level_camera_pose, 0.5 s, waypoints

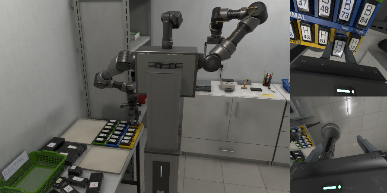R 477 342 1621, 0 100 0, 99 0 -16, 110. L -105 892 1680, 0 100 0, 20 0 98, 37. Base. Camera 1729, 0 37 93, 100 1 0
R619585655500600500599500484110 L474723670500600500520500598037 B500500500

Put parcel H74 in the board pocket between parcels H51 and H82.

L474724670500600500520500598034
